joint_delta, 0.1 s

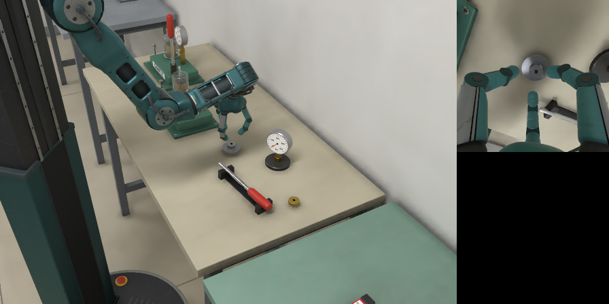R joints -46 22 80 42 -99 95, 322 358 71, 1 3 -100, 74 -67 -2, 47, tips 0 -32 153, 28 16 152, -28 16 153. Torso joints 811. Base. Camera 607 -807 896, -19 77 -60, 97 24 0

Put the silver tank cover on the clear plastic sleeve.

R503507465489509485501t500500500i500501500m500501500 B500500500
